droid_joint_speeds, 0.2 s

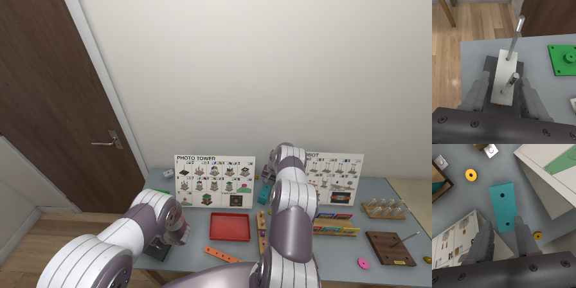R joints 33 70 18 52 0 40 11, 488 -467 898, -1 1 -100, 70 72 0, 35. L joints -35 37 69 70 -87 45 -8, 399 146 911, 42 57 -71, 79 -61 -2, 47. Torso joints 861. Base. Head -17 43. Camera 23 -27 1742, 70 -21 -69, -29 -96 0

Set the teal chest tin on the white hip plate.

[-0.03, 0.08, 0.07, 0.01, 0.00, -0.15, 0.03, 0.28, 0.01, -0.23, -0.01, 0.19, 0.04, 0.00, -0.06, 0.50, 0.000, 0.000, 0.000, 0.00, 0.00, 0.00]
